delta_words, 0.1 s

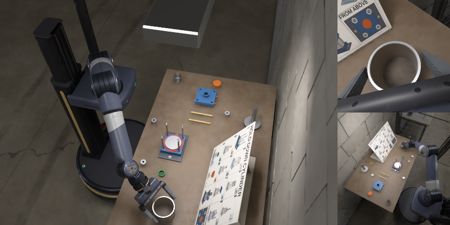R -85 1292 529, 60 67 -44, -60 0 -80, 110. Base. Camera 1345, -4 78 62, 100 5 0

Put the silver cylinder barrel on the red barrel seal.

R right 0 close 32 B500500500
